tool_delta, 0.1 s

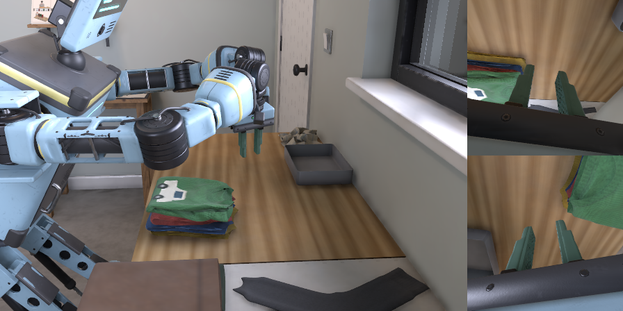R 42 415 1116, 0 99 16, -91 7 -41, 30. L 50 410 1292, 1 94 -35, 99 -5 -11, 30. Base. Camera 602, 0 36 93, 100 0 0

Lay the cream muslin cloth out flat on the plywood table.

R500500500 L500500500 B511531507
